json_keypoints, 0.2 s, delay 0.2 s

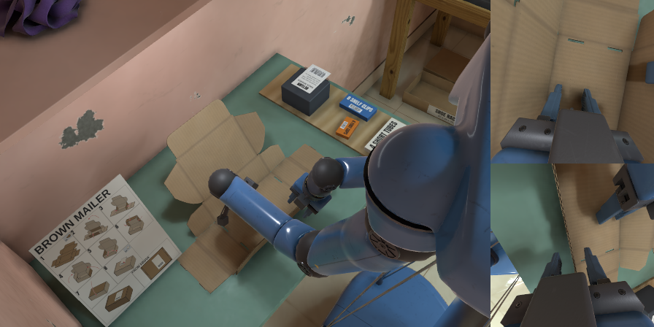R 385 10 62, 33 3 -94, 93 -14 33, 46. L 514 48 19, -6 -41 -91, -99 14 0, 40. Base. Camera 23 555 1195, 41 -41 -81, -80 -60 -10
{"right": {"points": [344.8, 7.1, 175.0, 353.7, 14.8, 51.1, 415.5, 5.4, 72.5]}, "left": {"points": [521.1, 97.0, 128.4, 484.5, 52.0, 19.2, 543.9, 43.3, 19.3]}, "base": [0.0, 0.0, 0.000]}

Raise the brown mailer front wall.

{"right": {"points": [317.4, -1.2, 156.7, 364.3, 9.0, 46.3, 382.0, 6.5, 55.4]}, "left": {"points": [516.0, 94.5, 135.7, 480.2, 51.2, 25.5, 539.6, 43.0, 25.8]}, "base": [0.1, 0.0, 0.000]}
